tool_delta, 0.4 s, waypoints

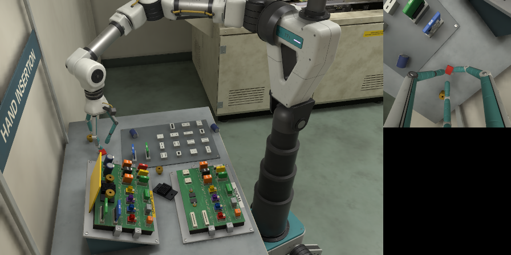R -337 847 1005, -2 100 -1, -90 -3 -43, 31, tips 0 -13 199, 23 13 200, -22 14 199. Base. Camera 892, 0 61 79, 100 1 0

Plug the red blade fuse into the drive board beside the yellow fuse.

R500500540502500487499t500500500i500501500m500500500 B500500500
